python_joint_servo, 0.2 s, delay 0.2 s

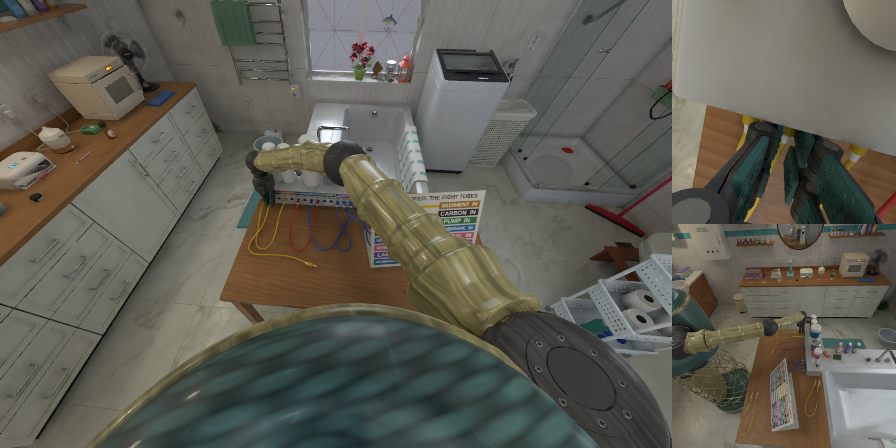R joints 83 1 58 41 110 64 -119, 951 38 853, 1 -1 -100, -39 -92 0, 12. Torso joints 821. Base. Head -18 52. Camera 120 -23 1663, 59 -19 -79, -31 -95 0
arm.servo_j([1.442, 0.015, 1.015, 0.715, 1.917, 1.114, -2.085])
arm.gripper.move(0.012)
torso.move(0.821)
base.move(0.000, 0.000, 0.000)
head.move(-0.312, 0.908)

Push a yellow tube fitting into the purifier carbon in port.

arm.servo_j([1.453, 0.022, 1.007, 0.746, 1.903, 1.097, -2.065])
arm.gripper.move(0.023)
